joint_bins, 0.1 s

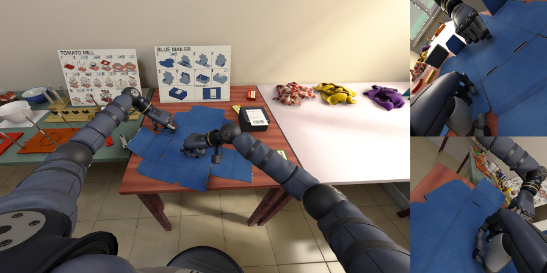R joints 55 4 -68 79 77 -54 -33, 472 187 0, 0 24 -97, -2 97 24, 0, tips 16 39 105, 19 51 108, 6 43 68, -10 41 61, -21 40 55. L joints 49 46 -35 62 96 -88 -89, 575 348 -2, 11 -6 -99, -1 100 -6, 26, tips 17 -18 107, 16 -74 107, 6 -44 74, -10 -40 66, -21 -39 60. Torso joints 611. Base. Camera 123 20 523, 66 19 -73, 28 -96 0

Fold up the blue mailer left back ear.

128 128 128 128 128 128 128 0 128 128 128 128 128 128 128 128 128 128 128 128 128 128 128 128 128 130 127 132 126 127 68 129 128 128 128 128 128 128 128 128 128 128 128 128 128 128 128 128 128 128
